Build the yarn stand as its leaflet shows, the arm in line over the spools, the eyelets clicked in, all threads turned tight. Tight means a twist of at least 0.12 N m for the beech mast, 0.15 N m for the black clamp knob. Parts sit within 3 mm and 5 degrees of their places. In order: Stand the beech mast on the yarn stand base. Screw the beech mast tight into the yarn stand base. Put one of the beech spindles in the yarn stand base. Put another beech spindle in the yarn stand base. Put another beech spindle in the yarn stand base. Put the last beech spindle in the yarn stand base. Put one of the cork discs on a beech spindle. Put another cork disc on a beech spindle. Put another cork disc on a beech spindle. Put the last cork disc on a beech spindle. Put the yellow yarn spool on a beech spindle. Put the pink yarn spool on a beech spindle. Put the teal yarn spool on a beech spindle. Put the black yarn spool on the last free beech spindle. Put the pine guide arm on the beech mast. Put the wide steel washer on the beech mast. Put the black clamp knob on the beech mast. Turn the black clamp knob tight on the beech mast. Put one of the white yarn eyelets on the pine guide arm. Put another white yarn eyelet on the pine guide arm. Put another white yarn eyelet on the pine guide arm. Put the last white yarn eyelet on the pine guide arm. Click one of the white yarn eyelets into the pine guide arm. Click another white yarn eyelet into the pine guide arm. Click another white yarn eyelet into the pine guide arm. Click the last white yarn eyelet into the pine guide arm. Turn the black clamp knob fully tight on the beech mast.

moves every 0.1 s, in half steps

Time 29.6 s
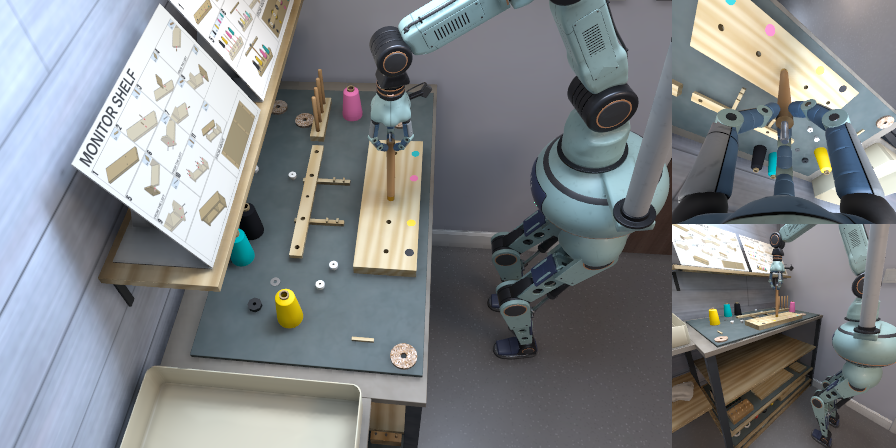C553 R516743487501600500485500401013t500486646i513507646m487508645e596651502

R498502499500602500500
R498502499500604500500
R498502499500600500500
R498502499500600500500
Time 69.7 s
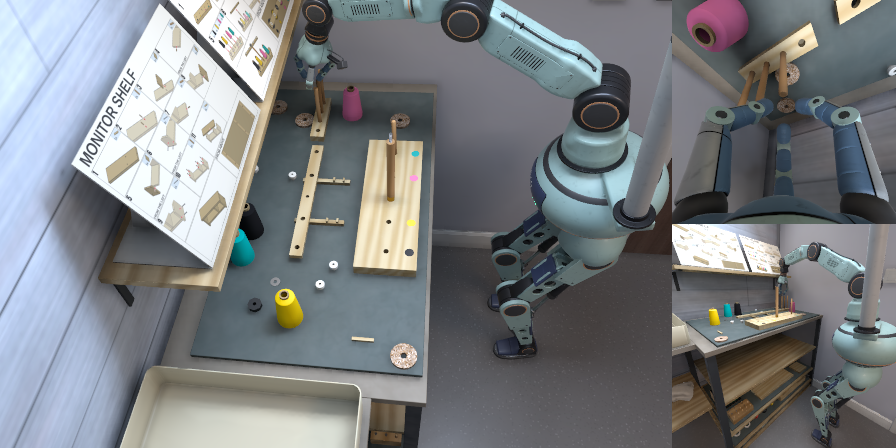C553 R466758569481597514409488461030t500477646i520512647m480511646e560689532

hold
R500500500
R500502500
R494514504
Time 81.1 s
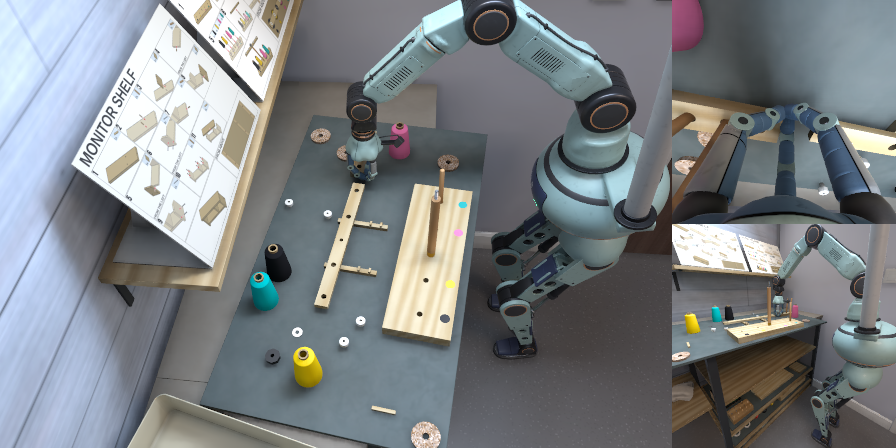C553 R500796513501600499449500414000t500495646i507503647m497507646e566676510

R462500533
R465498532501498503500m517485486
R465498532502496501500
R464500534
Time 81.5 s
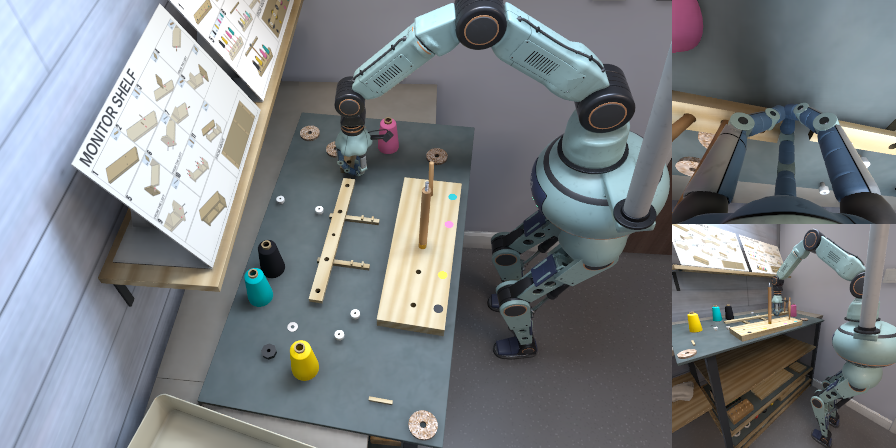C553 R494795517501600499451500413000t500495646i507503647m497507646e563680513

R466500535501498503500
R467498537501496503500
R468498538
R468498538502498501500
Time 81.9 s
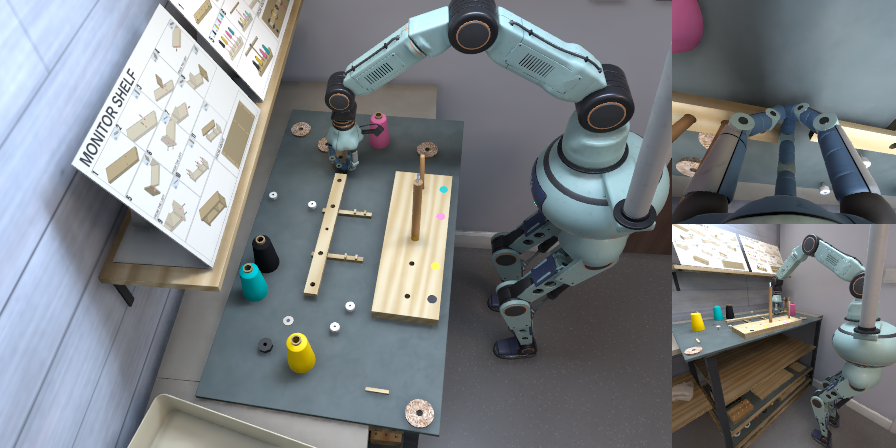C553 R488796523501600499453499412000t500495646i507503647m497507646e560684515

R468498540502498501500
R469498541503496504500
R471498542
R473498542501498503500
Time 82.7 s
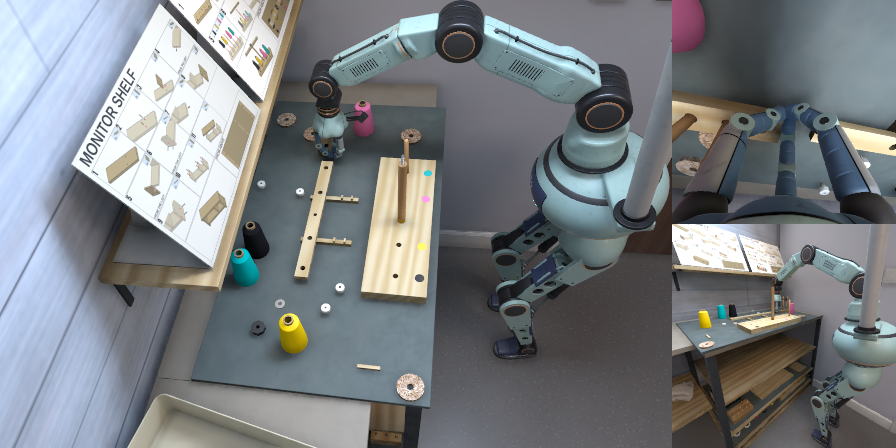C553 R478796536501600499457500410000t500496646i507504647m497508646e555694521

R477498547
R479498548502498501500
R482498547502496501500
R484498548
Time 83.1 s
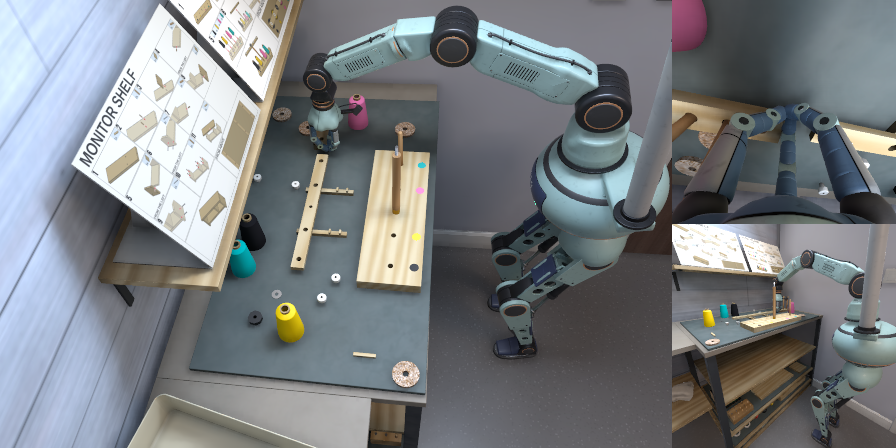C553 R475796543501600499459499409000t500496646i507504647m497509646e553700525

R484498548502498501500
R484498548502498501500
R487498545
R491498533
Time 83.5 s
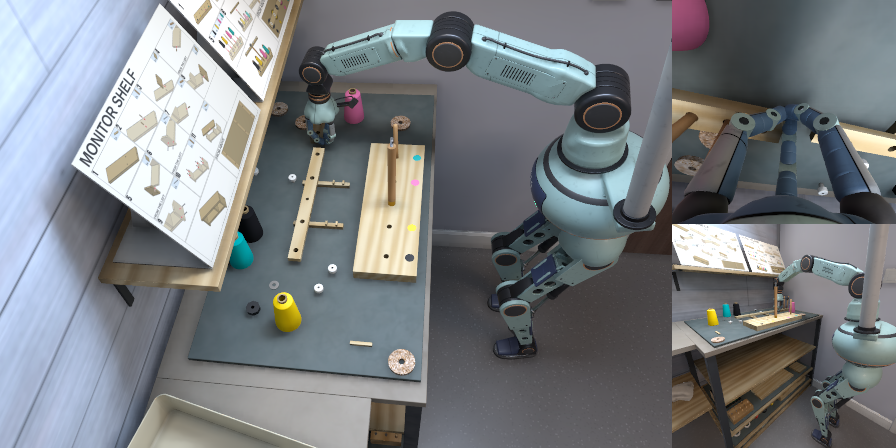C553 R473796549501600499460499408000t500496646i506504647m497510646e552705529

hold
R498498514502498501500
hold
hold
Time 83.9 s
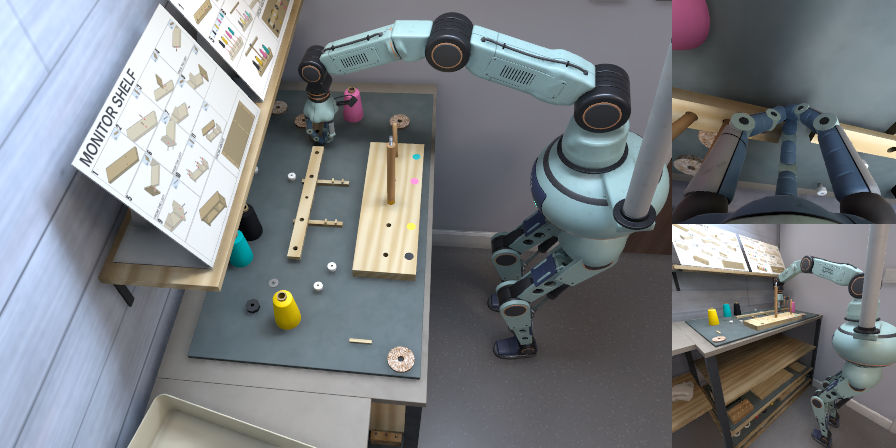C553 R472796551501600499461500408000t500496646i507504647m497510646e552706529

R502486505t500513492i478487485m517483487
R507474499501502503500t500505495i486492490m510487491
R509456495499506502500t500492499i501501496m495496497
R510444494499512502500t500484500i512508499m484503500
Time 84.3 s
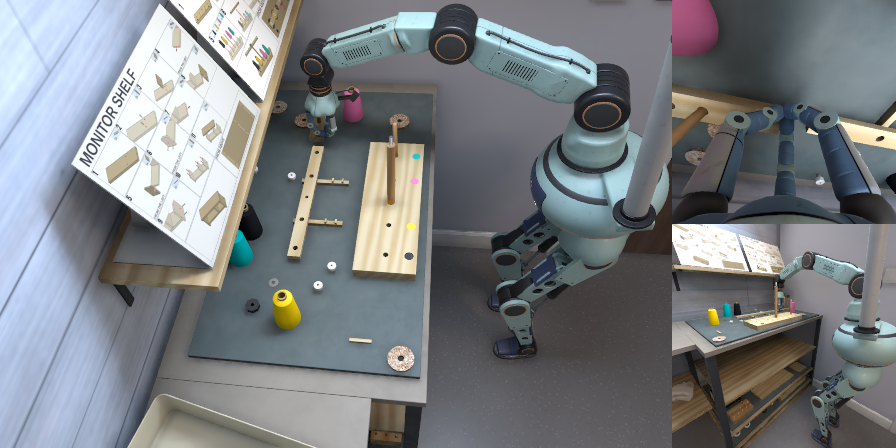C553 R473790550499600499459499409000t500492646i507502646m497506645e554701529

R506434501498522504500t500485501i513510500m484506501
R502426510496530505500m487505502
R499424520496534505500
R499426526498536504500
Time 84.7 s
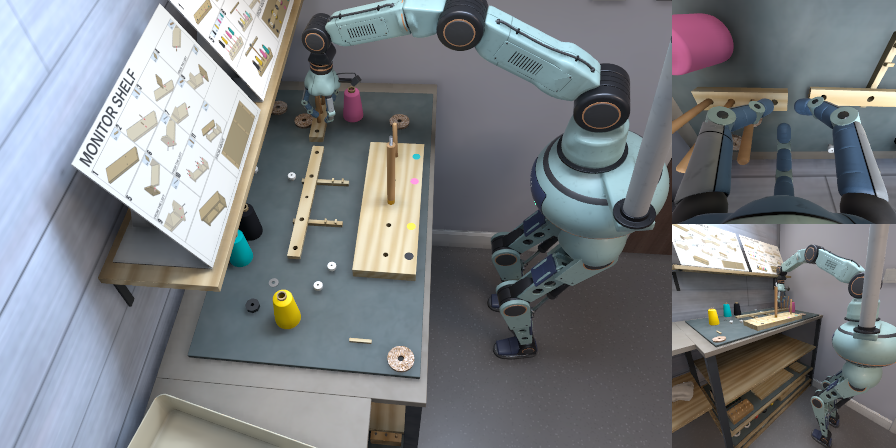C553 R474775552496600498441496419028t500478647i519511646m481511646e558693529

R498432528498536504500
R497438530501536503500
R497444534503536504500
R496454536500536504500
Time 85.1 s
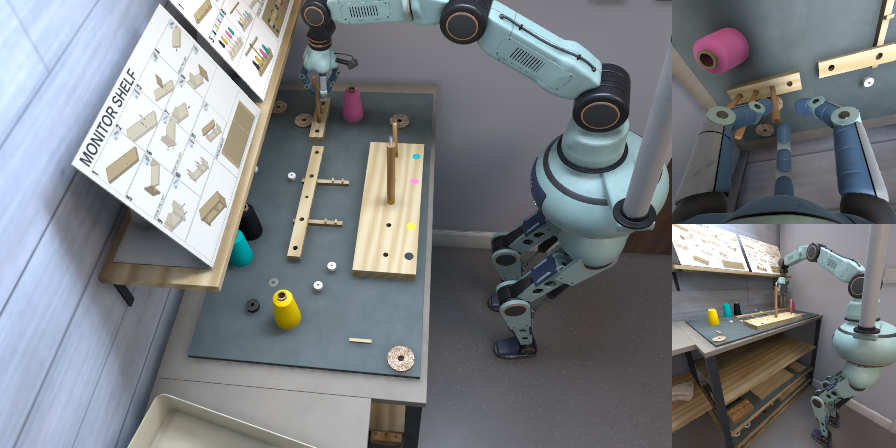C553 R473760560492600500419494441030t500477647i520512646m480511646e560690531

R497470534500534504500
R498486532500534504500
R498502523498526504500
R498512514499518502500
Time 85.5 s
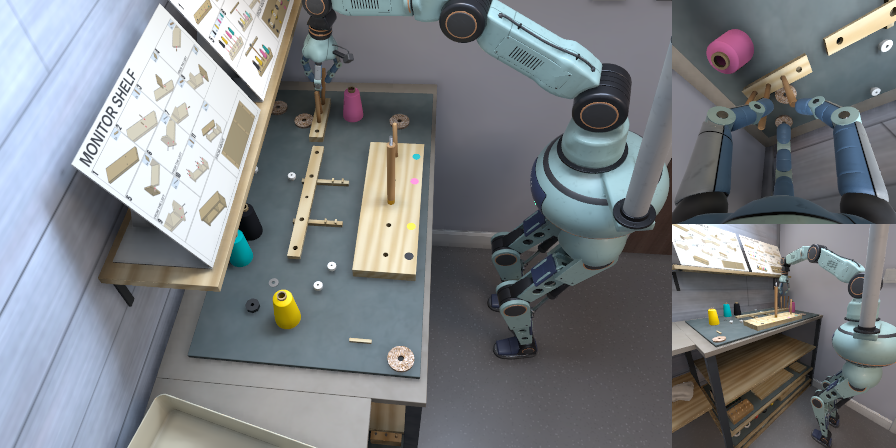C553 R472758566490599501409491461030t500477647i520512646m480511646e560691534

R499510506499510502500
hold
hold
hold
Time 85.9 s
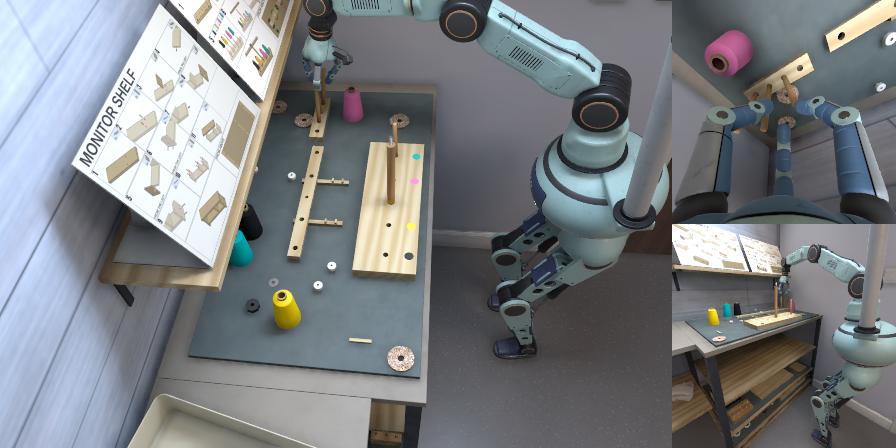C553 R472758566489599501407490463030t500477647i520512646m480511646e560691535

R497500496501492498500
R494498490503484499500
R492500485505476498500
R491500482508470497500
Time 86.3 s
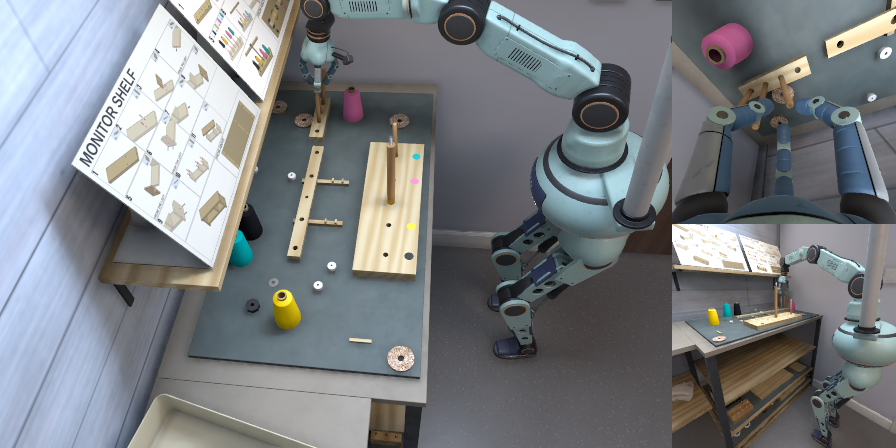C553 R471758564490599503413493451030t500477647i520512646m480511646e559692534

R491502487505474498500
R494500490503480499500
hold
R499500497
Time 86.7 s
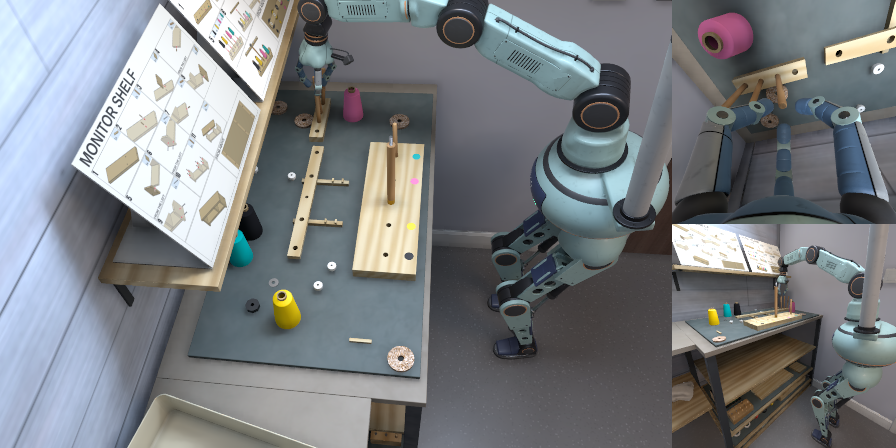C553 R470758562490599504420494440030t500477647i520512646m480511646e558693532

hold
hold
R498520504
R499540506
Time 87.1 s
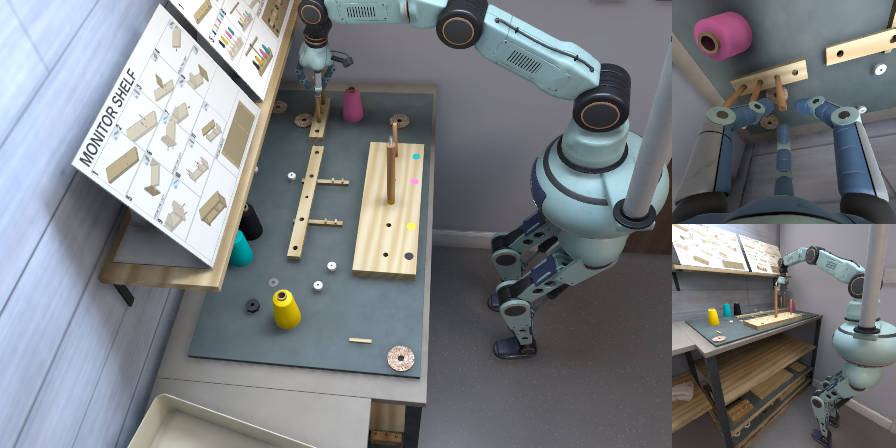C553 R470761563490599504420494441030t500477647i520512646m480511646e558694532

R499556506
R498562508
R497564507
R497562507
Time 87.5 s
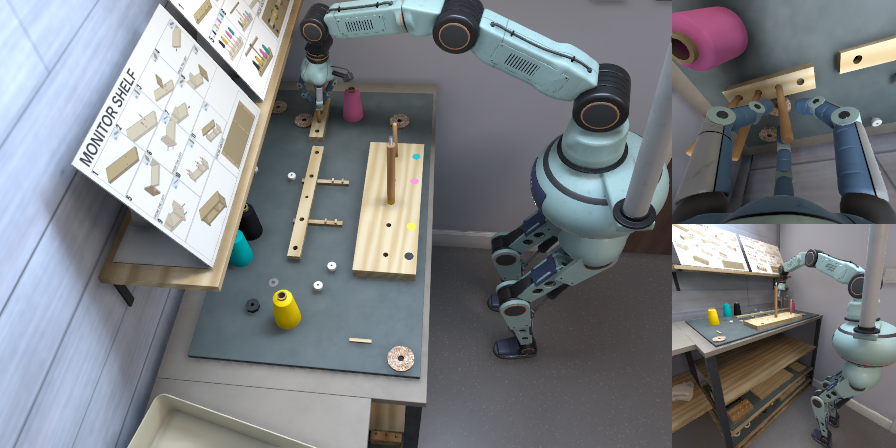C553 R469775564491599504420494441030t500477647i520512646m480511646e557697533

R499554506
R499540506
R498528504
R499518502
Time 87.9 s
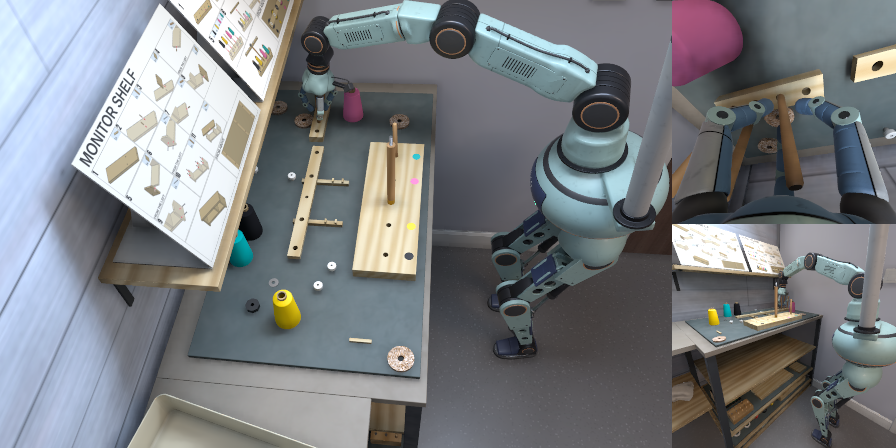C553 R469783565490599504420494441030t500477647i520512646m480511646e555701534

R500508500
R500504500
hold
hold
Rt500505500i496498500m504498500
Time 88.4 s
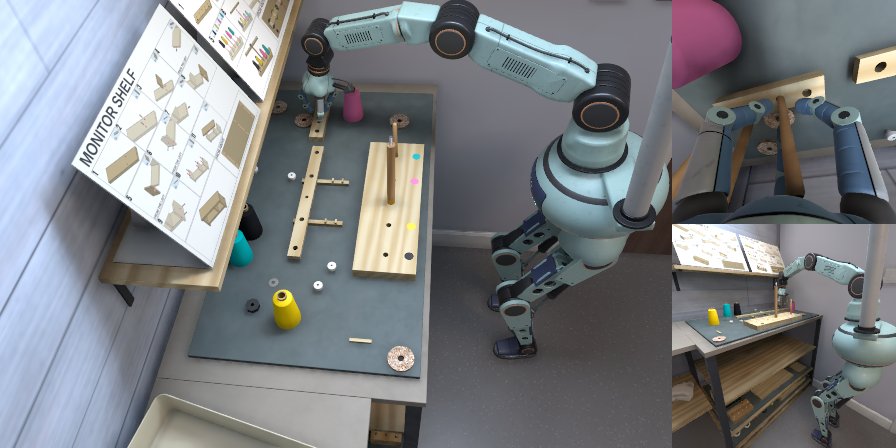C553 R469784565490599504420494441030t500477647i520512646m480511646e555702535

hold
Rt500505500m504498500
Rt500505500i496498500m504498500
Rt500505500i496498500m504498500
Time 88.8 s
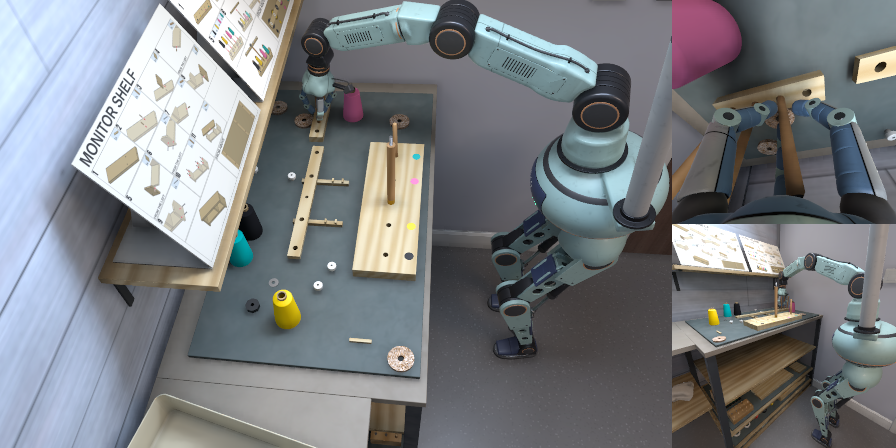C553 R469784565490599504420494441020t500483647i516510646m484509647e555702535

Rt500505500i496498500m504498500
Rt500505500i496498500m504498500
Rt500505500i496497500m504497500
Rt500501500i496497500m502499500
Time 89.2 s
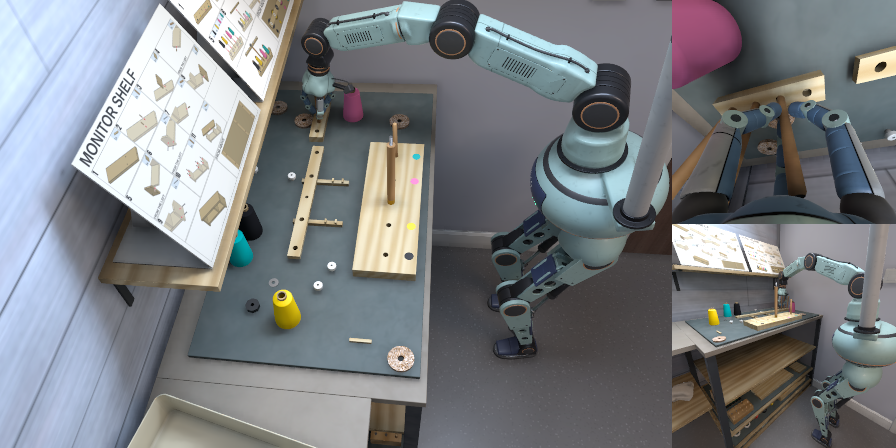C553 R469784565490599504420494441010t500488647i512507647m488507647e555702535

Ri496497500m500500499
Rt500503499i499500500m503498499
Rt500509496i493496496m510494495
R500500500t500514494i488493492m516491492
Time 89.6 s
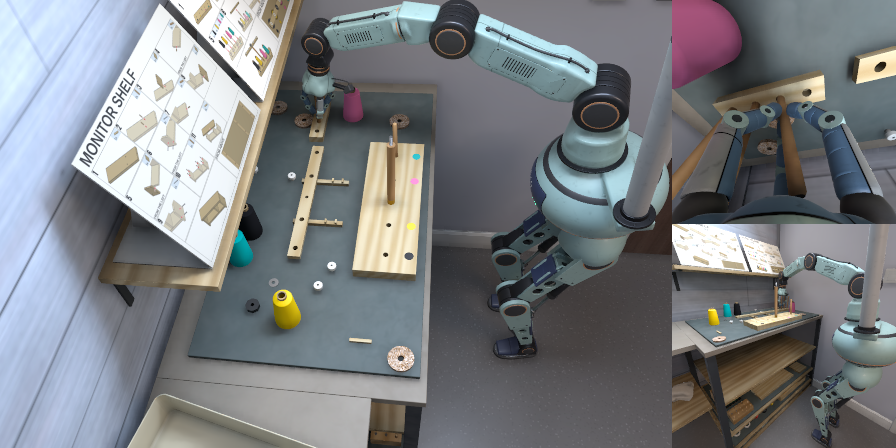C553 R469784565490599504420494441008t500489647i510506647m488507647e555702535

Rt500513493i487492491m515491491
R500498500t500512494
R499486497
R500474496i488493492
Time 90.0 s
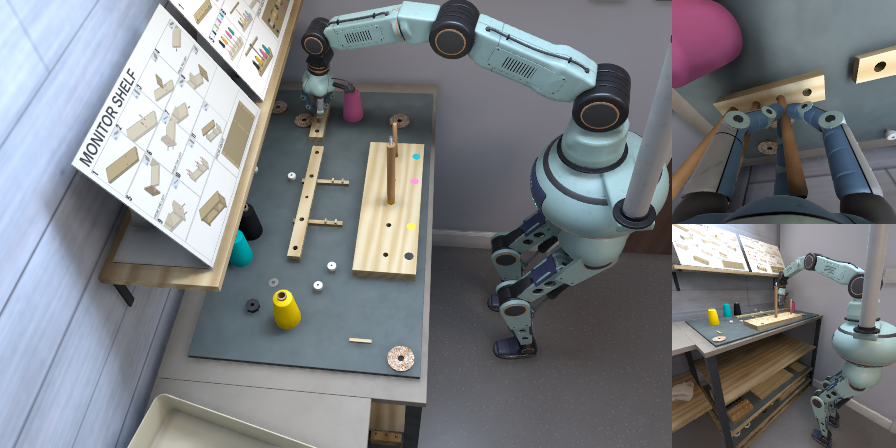C553 R469783565490599504420494441006t500490647i510505646m489507647e555701534

R503468495
R504466491500498500500
R513476477498496499500
R525484461497496496500
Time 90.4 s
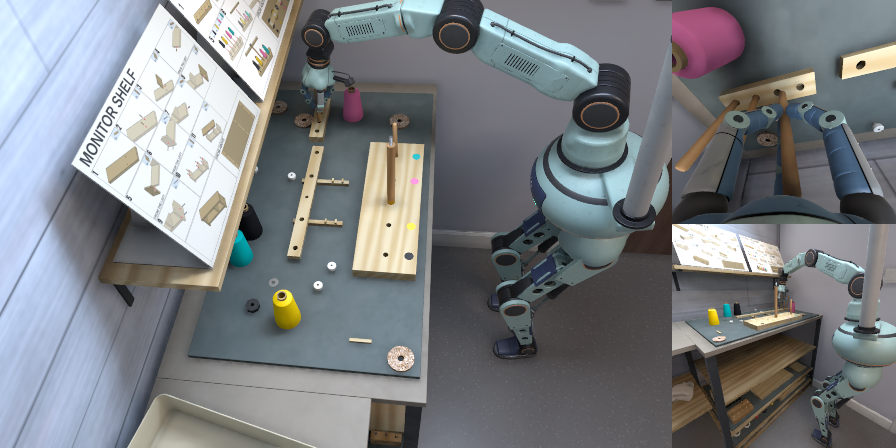C553 R470777563490599504420494440006t500490647i510505646m489507647e557696533

R538490439495494496500
R548492423495492496500t500512494i487493492m515490491
R555494418495490496500
R556494416495490496500t500513493i485492491m517489489
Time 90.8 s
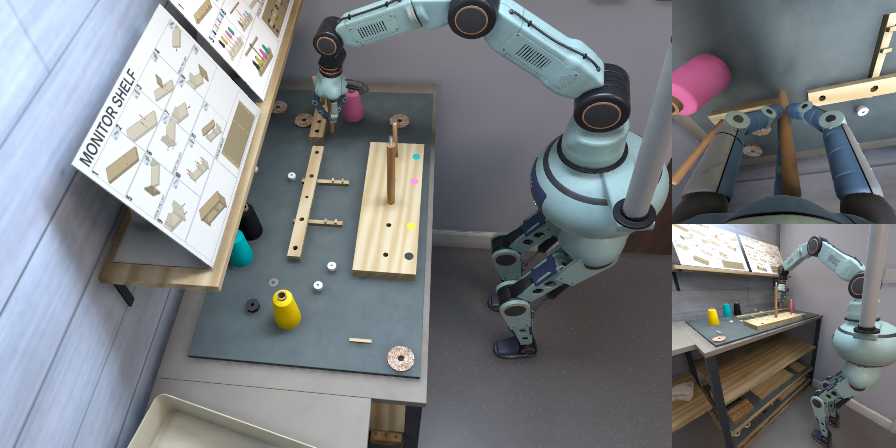C553 R479775549493600500423495436006t500490647i510505646m489507647e564681525

R555494418495490496500t500515492i483491489m519488488
R554496420495490496500t500515491i482490488m519487487
R556496420495490496500
R560496420498490495500
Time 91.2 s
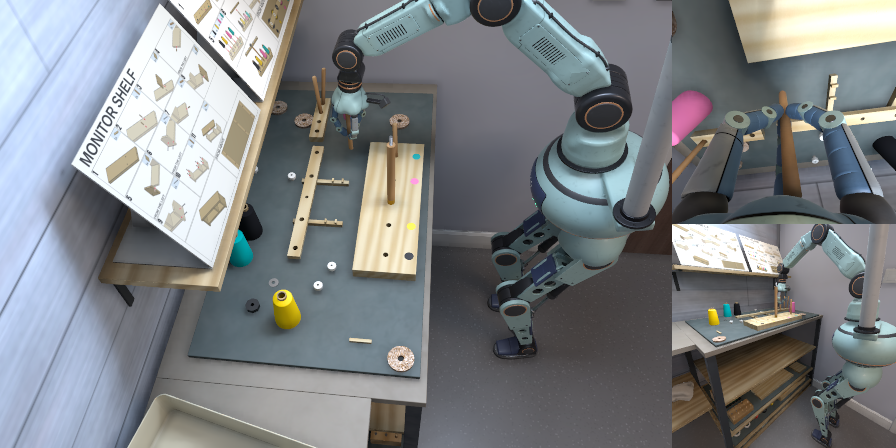C553 R493773529496600497429495430006t500491646i509506646m489507647e572670517

R561496423498490495500
R561496423497490496500
R562498426497490496500
R560498431499492497500
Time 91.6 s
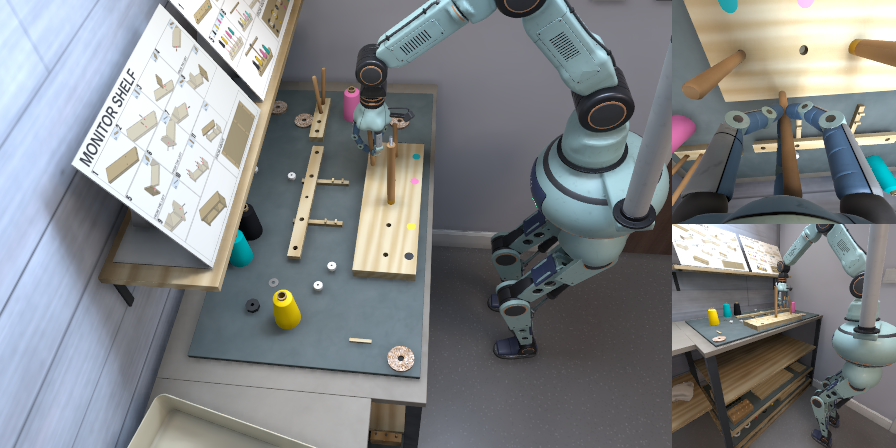C553 R508773512498600496435496424006t500491646i509506646m489507647e581661510

R547502447498494499500
R532506466498494499500t500510495i488494493m514490491
R517504484
hold
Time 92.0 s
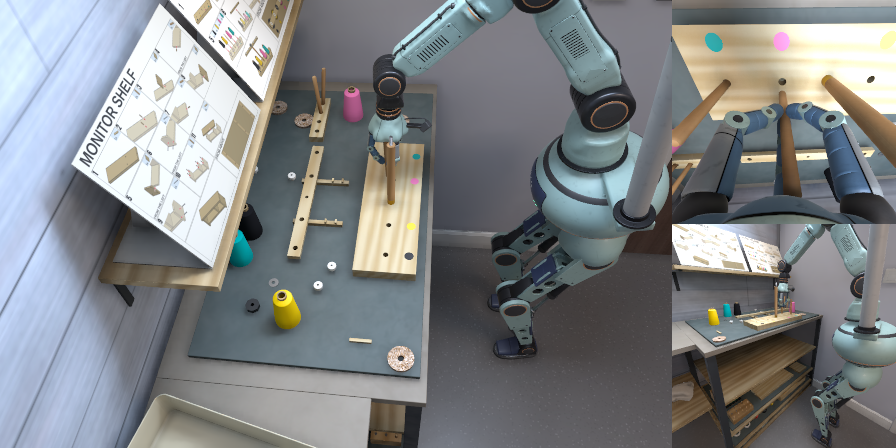C553 R515773504499600495437496422006t500491647i509506646m489507647e585658507

hold
hold
R514506498498500504500
R528512498498500508500
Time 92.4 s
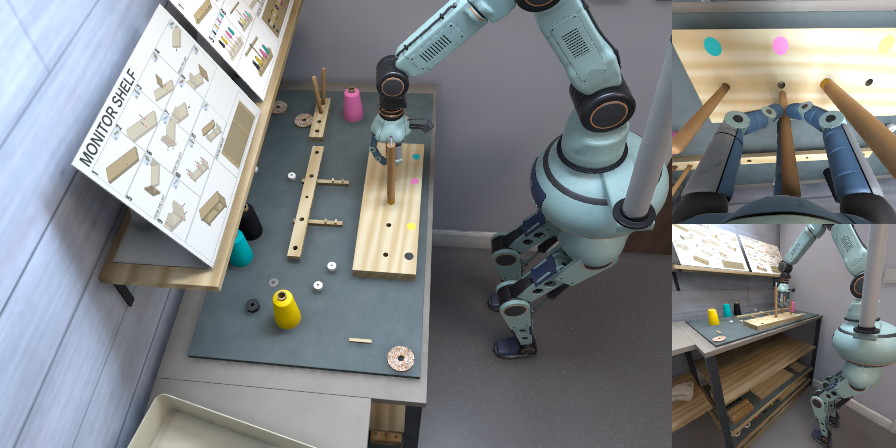C553 R516774503498600495438494422006t500490647i509506646m489507647e586657507

R523512498
R507512499501500503500
R500512500
R498510499
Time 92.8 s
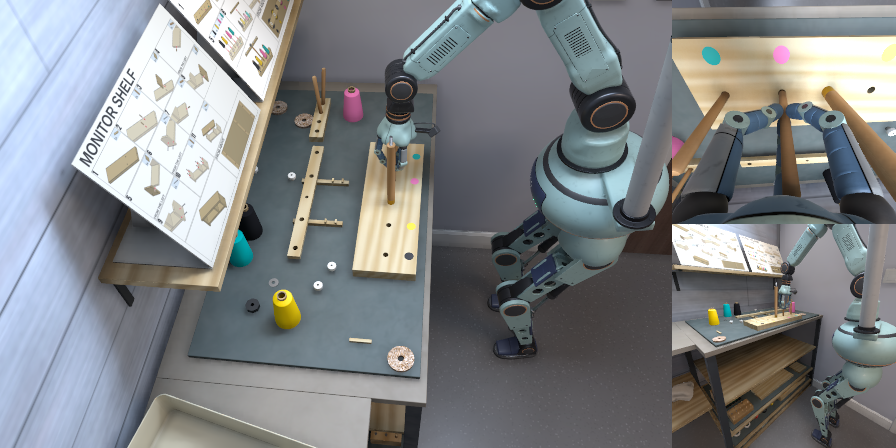C553 R519777503495600495438493422006t500490647i509506646m489507647e588656507

R500508500
R500508500
hold
Rt500512494i487493492m515489490
Rt500513493i485492491m517488489
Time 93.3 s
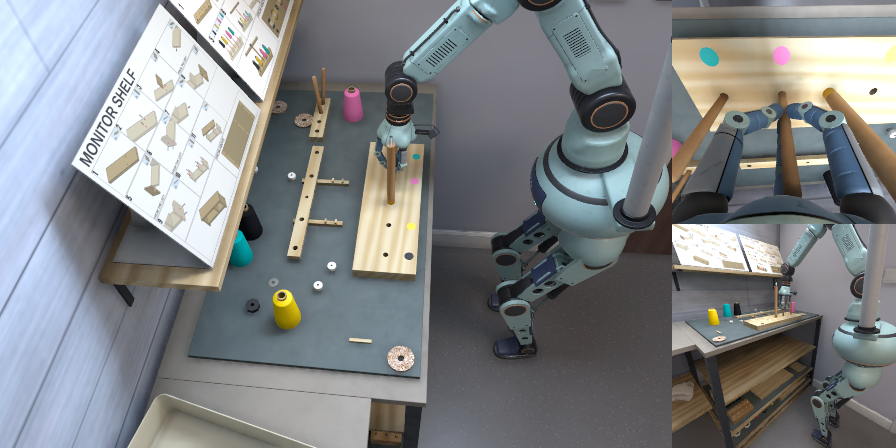C553 R519778503495600495438493422006t500490647i509506646m489506647e587657507

Rt500514492i483491489m519487487
R500504500i484492490m518488488
R498512499504500495500t500511494i487493492m515490490
R498522499509500491500t500509495i489494494m513491492
R498528499509500491500t500508496i490495495m511492493
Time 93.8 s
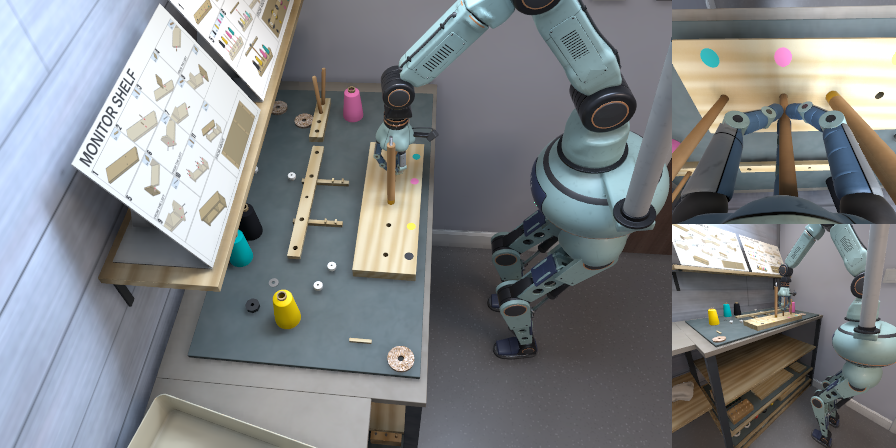C553 R519780503499600499438498422006t500490647i509505646m489506646e585658506

R500532500i491496495m510492494
R500534500t500507497i492497496m509493495
R500534500i493497497
R500534500m509495495
